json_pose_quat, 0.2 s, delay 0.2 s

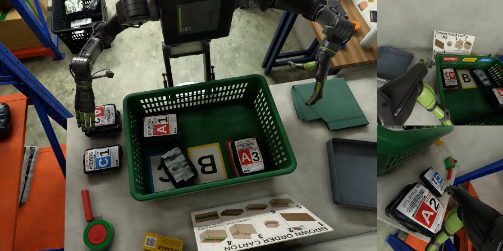R 274 -508 128, -3 -27 -96, 100 -1 -3, 96, tips 15 -33 110, 21 126 110, 4 127 111, -13 127 107, -30 121 88. L 412 299 327, -3 -72 -69, -98 -12 16, 96, tips 15 36 106, 22 -130 107, 4 -131 108, -12 -131 104, -31 -125 83. Base. Camera 835 -171 1087, -40 7 -91, 18 98 -1
{"right": {"position": [0.274, -0.508, 0.128], "rotation": [0.084, 0.702, 0.699, -0.107], "gripper": 0.096, "thumb": [0.015, -0.033, 0.110], "index": [0.021, 0.126, 0.110], "middle": [0.004, 0.127, 0.111], "ring": [-0.013, 0.127, 0.107], "little": [-0.030, 0.121, 0.088]}, "left": {"position": [0.412, 0.299, 0.327], "rotation": [0.311, 0.710, -0.585, 0.238], "gripper": 0.096, "thumb": [0.015, 0.036, 0.106], "index": [0.022, -0.130, 0.107], "middle": [0.004, -0.131, 0.108], "ring": [-0.012, -0.131, 0.104], "little": [-0.031, -0.125, 0.083]}, "base": [0.000, 0.000, 0.000]}

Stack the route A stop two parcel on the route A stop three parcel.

{"right": {"position": [0.273, -0.503, 0.092], "rotation": [0.083, 0.705, 0.696, -0.107], "index": [0.022, 0.126, 0.110], "middle": [0.004, 0.128, 0.111], "little": [-0.030, 0.123, 0.086]}, "left": {"thumb": [0.015, 0.035, 0.107], "index": [0.021, -0.130, 0.107], "little": [-0.031, -0.126, 0.083]}}
